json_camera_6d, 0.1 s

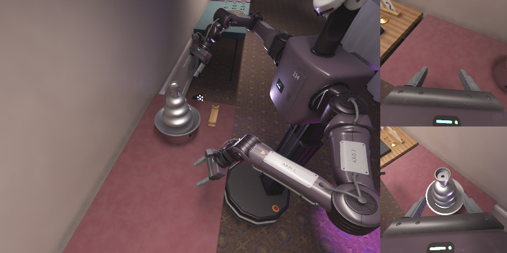R 3 -298 994, -53 78 32, -57 -61 54, 88. L 36 199 793, -66 55 52, -11 -75 66, 80. Base. Camera 984, -2 -66 -75
{"right": {"position": [0.003, -0.298, 0.994], "rotation": [-0.622, -0.107, -0.775, -0.572, -0.613, 0.544], "gripper": 0.088}, "left": {"position": [0.036, 0.199, 0.793], "rotation": [-0.747, -0.373, -0.550, -0.110, -0.747, 0.656], "gripper": 0.080}, "base": [0.000, 0.000, 0.000]}

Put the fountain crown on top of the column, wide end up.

{"right": {"position": [0.019, -0.310, 0.998], "rotation": [-0.623, -0.104, -0.775, -0.574, -0.612, 0.544], "gripper": 0.088}, "left": {"position": [0.035, 0.199, 0.793], "rotation": [-0.748, -0.373, -0.550, -0.110, -0.747, 0.656], "gripper": 0.080}, "base": [0.000, 0.000, 0.000]}
